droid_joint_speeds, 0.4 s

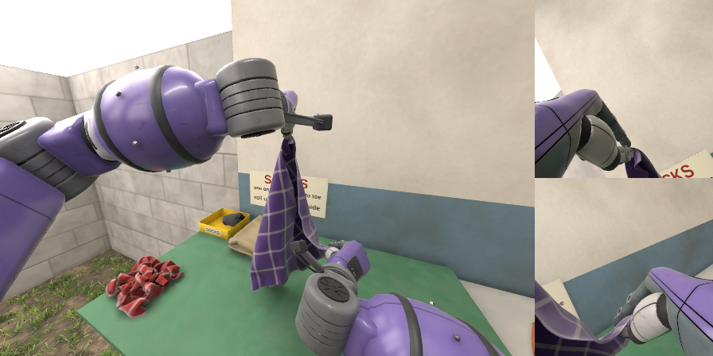R joints 97 14 -81 109 -7 -101 141, 593 58 1050, 77 43 -48, 59 -76 27, 0, tips 14 44 124, 21 52 126, 4 50 125, -13 47 122. L joints 151 48 -90 117 33 -83 78, 587 175 1330, 78 16 -61, -60 -11 -79, 0, tips 14 -41 124, 16 -54 125, 6 -45 62, -10 -43 56. Torso joints 407. Base. Head 25 15. Camera 179 40 1336, 87 41 -26, 42 -91 0

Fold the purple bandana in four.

[0.16, 0.47, 0.07, 0.48, 0.28, 0.15, -0.46, 1.00, 0.000, 0.000, 0.000, 0.000, 0.000, 0.000, 0.000, 0.000, 0.000, 0.000, 0.000, 0.000, -0.11, 0.38, 0.13, 0.10, 0.25, 0.72, -0.29, 1.00, 0.001, -0.004, -0.001, 0.001, 0.003, 0.000, 0.000, 0.000, 0.000, 0.000, 0.000, 0.000, 0.000, 0.000, 0.000, 0.000, 0.00, 0.00]
